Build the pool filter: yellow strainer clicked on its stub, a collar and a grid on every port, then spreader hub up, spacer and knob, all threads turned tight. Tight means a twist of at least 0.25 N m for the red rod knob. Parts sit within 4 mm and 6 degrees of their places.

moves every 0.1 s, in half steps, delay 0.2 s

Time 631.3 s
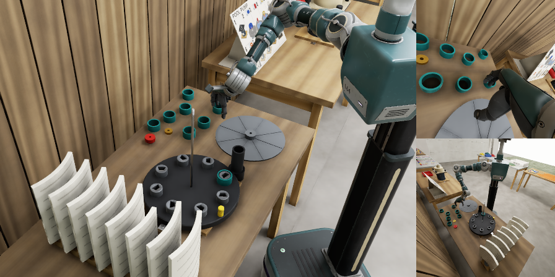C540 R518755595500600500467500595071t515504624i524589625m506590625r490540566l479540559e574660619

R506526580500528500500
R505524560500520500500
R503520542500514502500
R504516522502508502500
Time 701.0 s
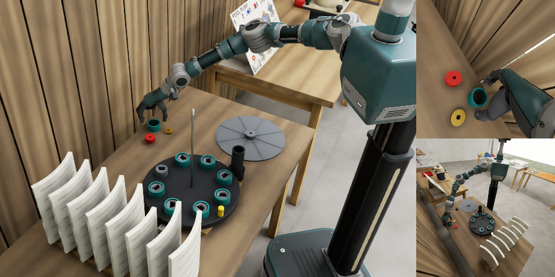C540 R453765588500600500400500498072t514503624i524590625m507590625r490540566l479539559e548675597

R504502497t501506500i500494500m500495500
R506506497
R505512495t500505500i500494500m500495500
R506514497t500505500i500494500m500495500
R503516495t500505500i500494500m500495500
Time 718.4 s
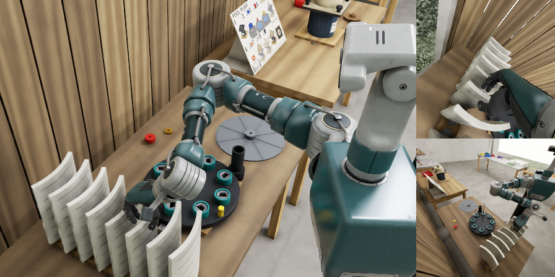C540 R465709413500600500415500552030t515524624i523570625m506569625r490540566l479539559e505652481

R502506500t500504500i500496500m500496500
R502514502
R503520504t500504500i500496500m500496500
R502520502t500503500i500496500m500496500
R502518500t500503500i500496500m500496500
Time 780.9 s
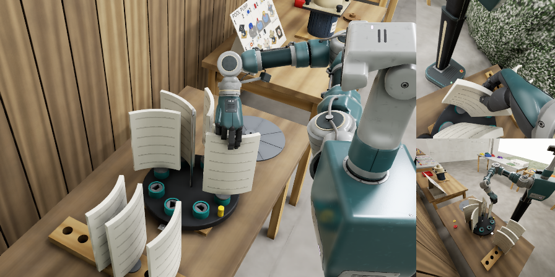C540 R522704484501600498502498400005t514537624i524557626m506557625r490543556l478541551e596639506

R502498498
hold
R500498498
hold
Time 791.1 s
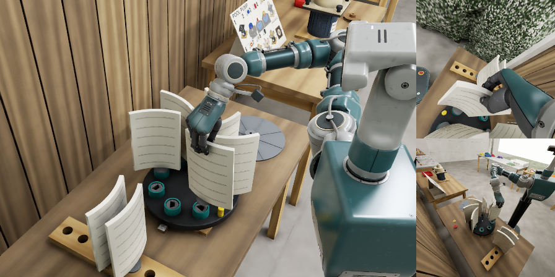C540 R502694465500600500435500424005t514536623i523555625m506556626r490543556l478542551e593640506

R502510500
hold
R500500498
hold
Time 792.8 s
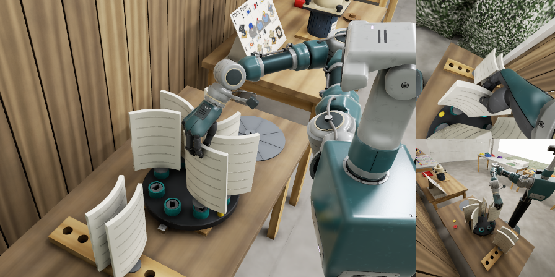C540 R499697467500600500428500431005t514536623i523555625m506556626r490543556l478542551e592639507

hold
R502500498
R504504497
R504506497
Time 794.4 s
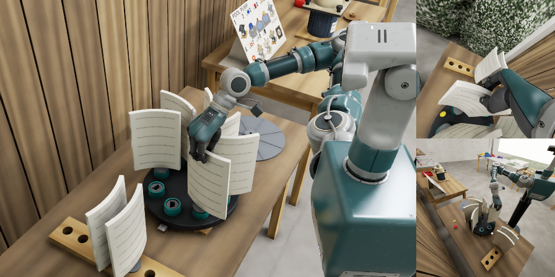C540 R501703467496600499427496432005t514536623i523555625m506556626r490543556l478542551e596638505

R502498498500500500500
hold
hold
hold
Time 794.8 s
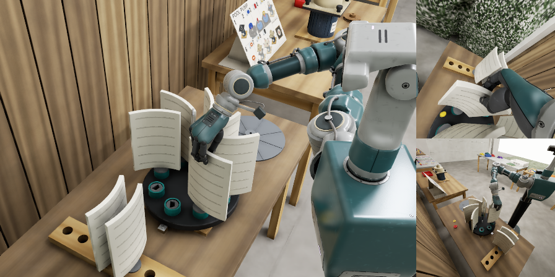C540 R502704467495600498427495432005t514536623i523555625m506556626r490543556l478542551e598637505

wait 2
R502500500500500502500t509546470i495475486m498475483
R502502500t503523491i498488495m499488494
R502500498t500499500i501500500m500500501
R502496498i500501500m500501500
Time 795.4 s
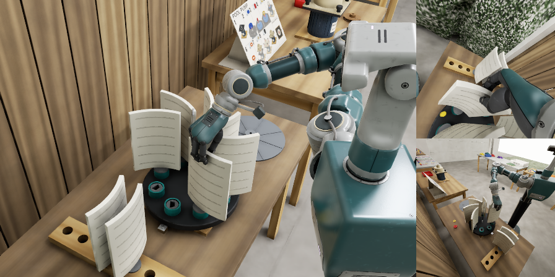C540 R502704468495600498427495432005t514536623i523555625m506556625r490543556l478542551e598637505

R502486498t500499500i499502500m500502500
R499472496t500499499i499502499m500502499
R499452494t500498499i500503499m500503499
R494438491500502500500t500492500i500509500m500509499r500499502l500498503
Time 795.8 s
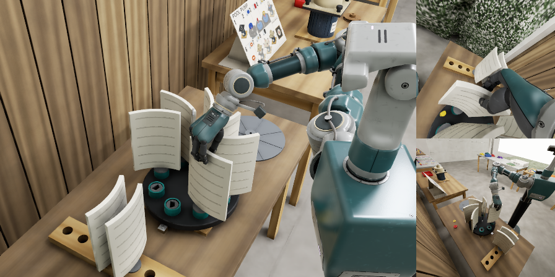C540 R502703468494600498427495432011t514532624i524558625m506558626r490543556l478542551e598637504

R479442475500506498500t501492501i500510501m500510500r500498506l500499503
R461458454500512498500r500499504l501498506
R441478433500518498500l501499503
R429492421500522498500r500500502
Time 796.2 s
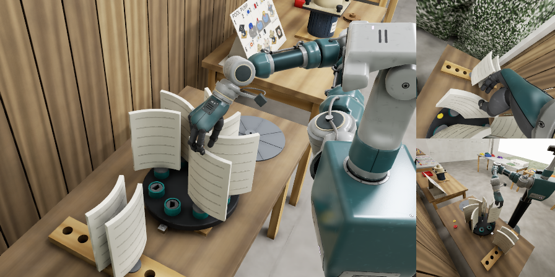C540 R500692466494600498426495433025t514526624i523566625m506567625r490541559l478541553e598637505

R424504414500524498500i500501500l500500502
R424510414500526498500r500500502
R428514415500532498500r500500502
R433514419500536498500r500500502l501500502
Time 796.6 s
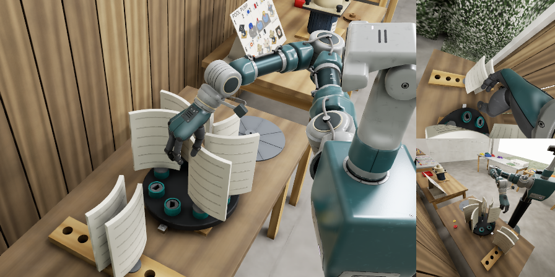C540 R487690450496600499417496445031t515524624i523569626m506570625r490541562l478540556e576644510

R443510431500538500500r500500502e384544476
R454508449500538500500e408530472
R466506469500540502500r500499501
R471508483498540500500r500499501
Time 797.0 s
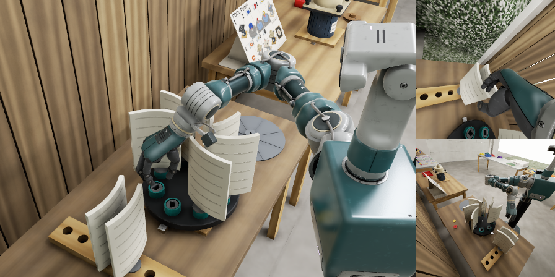C540 R472693434498600499406498466031t515524624i523569626m506570625r490541565l479539559e547657507

R466506492498538500500
R457506497500538500500
R450508503502540498500
R444508504500538498500
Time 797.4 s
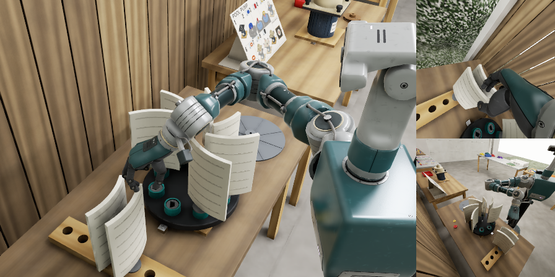C540 R464694430498600499400498494031t515524624i523569626m506570625r490540566l479540559e534662501

R438508507500538500500
R439510509500536500500
R445522510502532500500
R455534508502526500500e471510475
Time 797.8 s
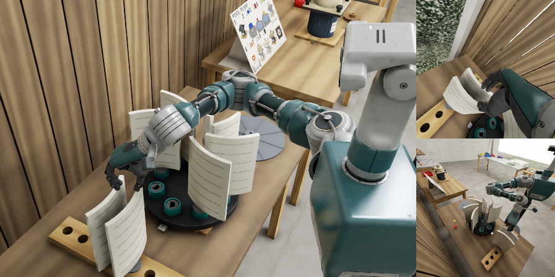C540 R452696431499600499403500523031t515524624i523569626m506570625r490540566l479540559e522666494

R474542503502516500500
R490540500
R500532500500502500500
R502522500
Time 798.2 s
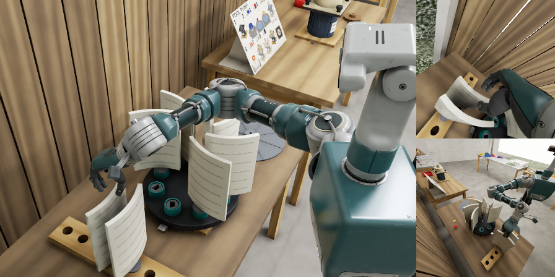C540 R442703433500600500409500541031t515524624i523569626m506570625r490540566l479540559e516668488

R502510498
hold
hold
hold
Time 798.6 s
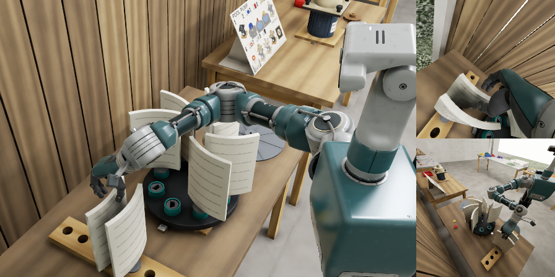C540 R442709434501600500409501542031t515524624i523569626m506570625r490540566l479540559e516671488

R502506498t500504500i500494500m500495500
R501514496
R501520496t500504500i500494500m500495500
R502520498t500504500i500494500m500495500
R502518498i500494500m500495500
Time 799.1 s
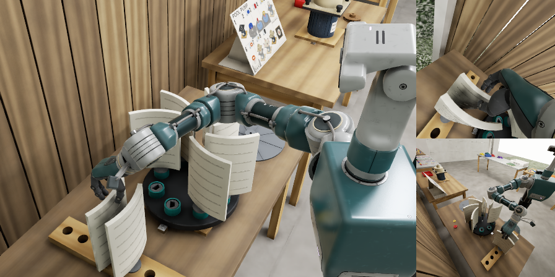C540 R442710433501600500409501542024t515526624i523565626m506566625r490540566l479540559e516671488

R502514498t500504500i500494500m500495500
R502508498t500504501i500494500m500494500
R502504498t500504500i500497500m500494500
Rt500499500i500499499m500497500
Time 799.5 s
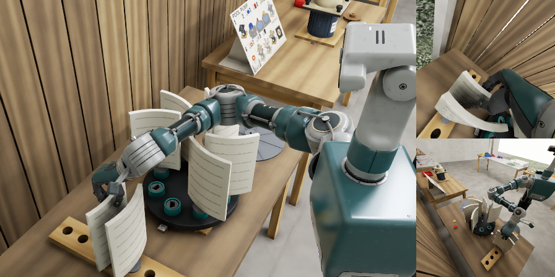C540 R441714433501600500409501542014t515530624i524558626m506560626r490540566l479540559e517673488

Rt502523492i498488495m499491495r500500499l500500499
Rt505542478i495478489m498482488r500500497l500500497
Rt509553463i493471484m498475482
Rt509552464m497475483r500500497l501500497
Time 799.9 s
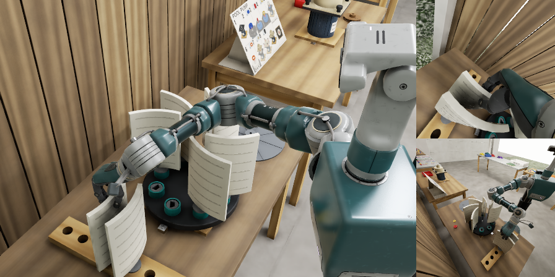C540 R441715433500600500409500542010t515531625i524556625m506556626r490540566l479540559e517673488

Rm497474483r500500497
Ri492471484l501501498
Rr500500497l500500498
hold
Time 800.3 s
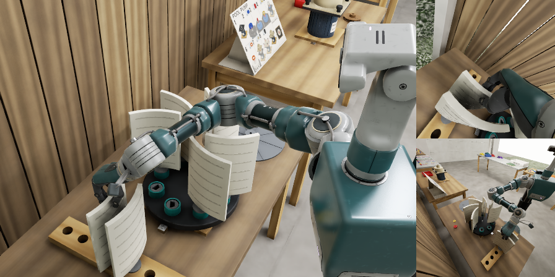C540 R441715433500600500409500542007t515534624i524555625m507556625r490540562l479540556e517673488

Rr500501497l500500498
hold
hold
Ri492470483r500501499l500501499
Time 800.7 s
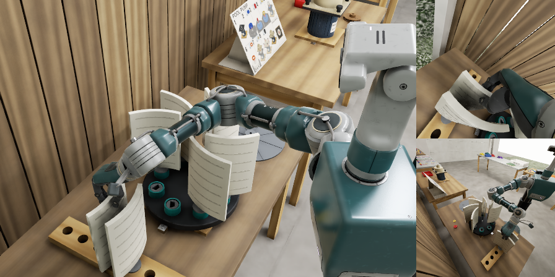C540 R441715433500600500409500542007t515534624i525555626m506556625r490540559l479540553e517673488

hold
hold
R502482498r499501499l500501499
R502464498500498500500
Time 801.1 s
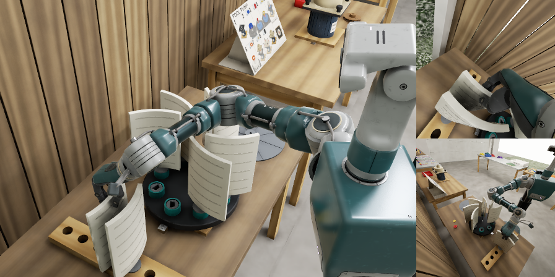C540 R441715433500600500409500542007t515534624i524555626m506556625r490542557l478541552e517673488

R502454500500496502500
R501456506500492500500
R497466515500484500500
R494478521500476500500
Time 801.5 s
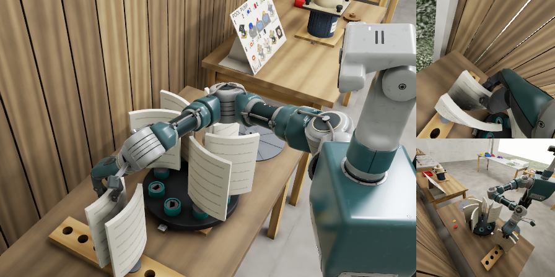C540 R441708433500600500408500540007t515534624i524555626m506556625r490542556l478542551e517671488

R492486526500468500500e529480527
R491488530500462500500
R491488530500462500500
R493490530500462500500
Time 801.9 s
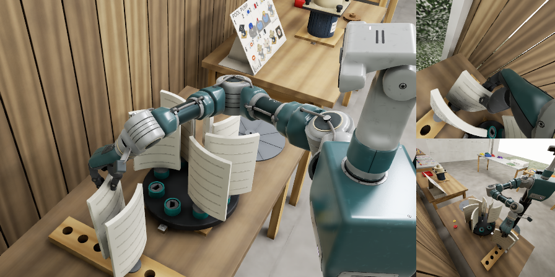C540 R440704439501600500402501521007t515534624i524556626m506556625r490542556l478542551e521668492

R495492527500462500500
R495492529500462502500
R497490529500464502500
R499490527500466500500
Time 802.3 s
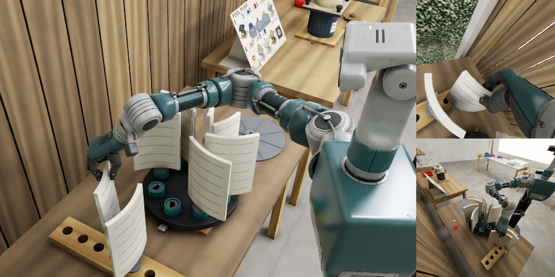C540 R438703445501600500400501493007t515534624i524556626m506556625r490542556l478542551e527665497

R498492525500466500500
R498492523500466502500
R500492524500466502500
R502492524500466500500
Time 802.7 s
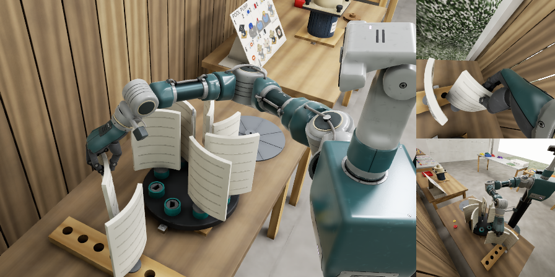C540 R437701451500600500405500468007t515534624i524556626m506556625r490542556l478542551e531663500

R504492522500466500500
R506492521500466500500
R506494521500466500500
R508494521500466500500
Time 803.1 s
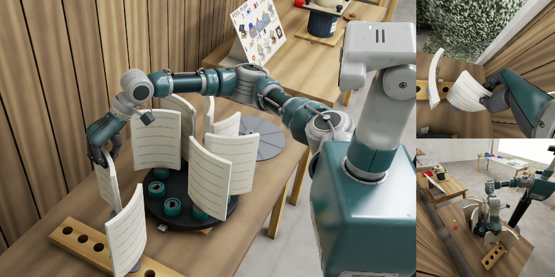C540 R437700457500600500416500446007t515534624i524556626m506556625r490542556l478542551e532663500

R507494519500466500500e489496496
R510494521502464500500t511550465i493469482r500501499
R510492521502464500500
R511492518500466500500
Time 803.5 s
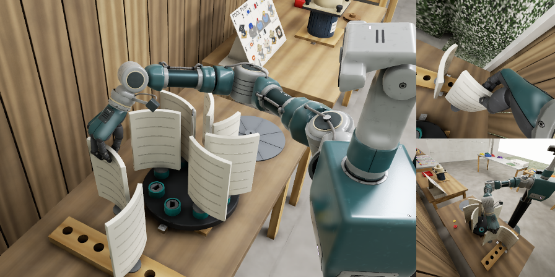C540 R438699462500600499432500427007t515534624i524556626m506556625r490542556l478542551e531663500

R513494518500466500500
R513494518500466500500
R515494518500466500500
R515494518500466500500
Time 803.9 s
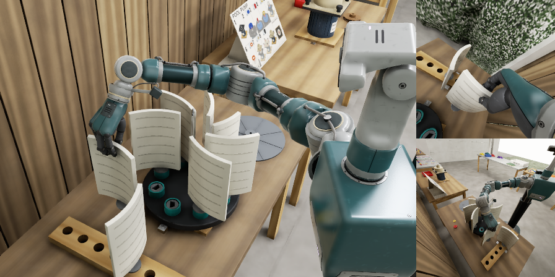C540 R440698466500600499453500412007t516534624i523556626m506556625r490543556l478542551e529663499

R517496517502466500500
R517496515502466500500
R519496517500468500500
R521494517500468500500
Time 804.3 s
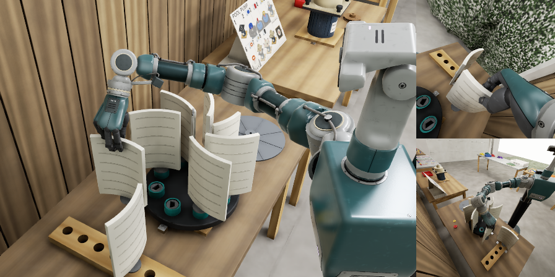C540 R443698471500600500476500403007t516534624i523556626m506556625r490543556l478542551e525663497

R521494517500466500500
R521492515500466500500
R523492514502466500500
R523494514502466500500e488488492
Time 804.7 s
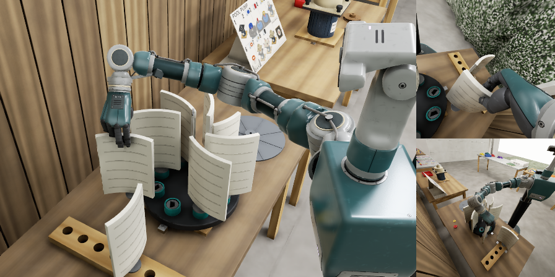C540 R447697475500600499501499400007t516534624i523556626m506556625r490543556l478542551e523662495

R523492514500466500500
R525490516500466500500
R525492516502466498500e493486493
R525490516502468500500e489480498
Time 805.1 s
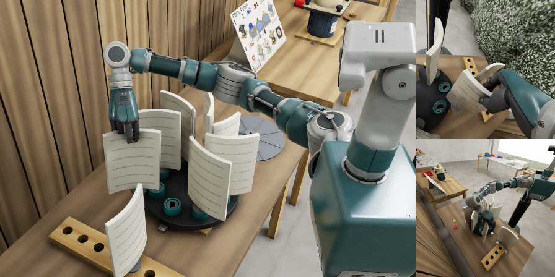C540 R451696478500600499526499403007t516534624i523556626m506556625r490543556l478542551e521660494

R525488514500468500500t509550466e496470501
R525490514500468500500e496458503
R525490514500468500500e501450504
R524490512500470500500
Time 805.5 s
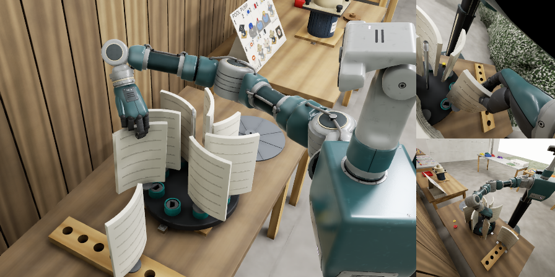C540 R456694482500600499548500413007t516534624i523556626m506556625r490543556l478542551e520656494

R522490512500474500500
R518494511500478500500e500464498
R516496507500482500500e495466497
R513500504500484500500e497480496
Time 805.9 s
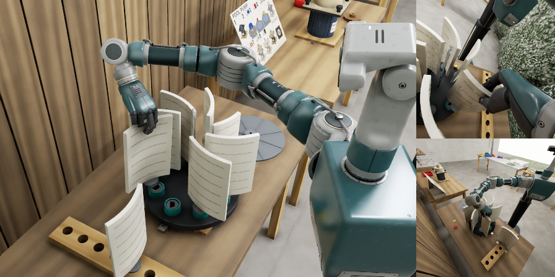C540 R460693485500600499566500425007t516534624i523556626m506556625r490543556l478542551e521647495

R511506502502488500500e495494497
R509508503502492500500
R508512501500494500500
R506512499500496500500
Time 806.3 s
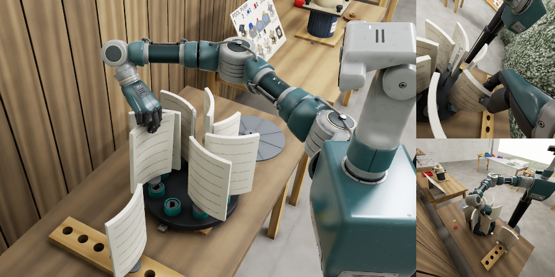C540 R462694487500600500573500432007t516534624i523556626m506556625r490543556l478542551e521642495

R504508497
R504504497
hold
hold
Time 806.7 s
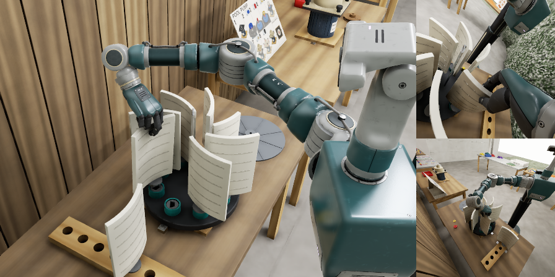C540 R463697487500600500575500434007t516534624i523556626m506556625r490543556l478542551e522643495

hold
hold
hold
hold
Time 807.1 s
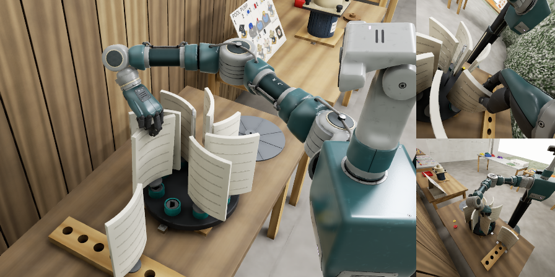C540 R463697487500600500575500434007t516534624i523556626m506556625r490543556l478542551e522644495

R503496495
hold
hold
hold
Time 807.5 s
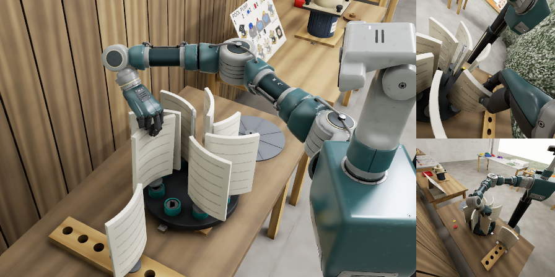C540 R463697487500600500575500434007t516534624i523556626m506556625r490543556l478542551e522644495

R504498497500498500500
R506500499
R508502499t508550466i493468481
R510502498500498500500
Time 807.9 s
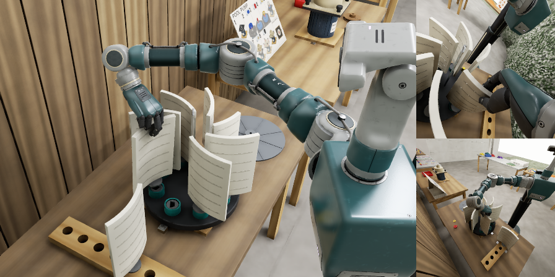C540 R463697487500600500575500434007t516534624i523556626m506556625r490543556l478542551e522643495

R510502498
R508502499500498500500
R506502499
R504506499
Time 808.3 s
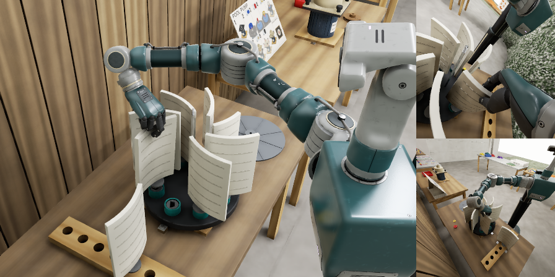C540 R464698487500600500576500435007t515534624i524556626m506556625r490543556l478542551e523644496

R504508497
R502508498
R500508498
R498508498500500498500
